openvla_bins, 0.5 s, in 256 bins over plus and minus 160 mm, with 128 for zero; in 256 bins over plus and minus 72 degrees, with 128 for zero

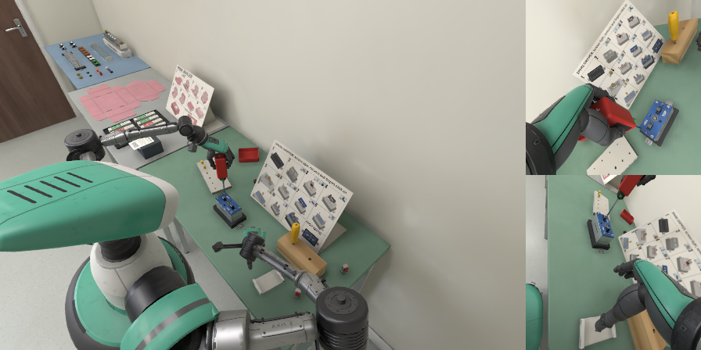R -44 266 1021, 2 71 70, -2 -70 71, 96, tips 15 -12 123, 21 106 124, 4 106 125, -13 107 122, -28 104 102. L -167 -38 1168, 1 73 69, -98 13 -12, 35, tips 16 -21 124, 22 -71 126, 5 -71 125, -12 -61 121, -28 -66 109. Base. Camera 1036, -1 -72 -70

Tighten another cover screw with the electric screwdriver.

128 128 128 128 128 128 255 128 128 128 128 128 128 128 128 128 128 128 128 128 128 128 127 128 128 128 128 128 54 128 128 128 128 128 128 128 128 128 128 128 128 128 128 128 128 128 128
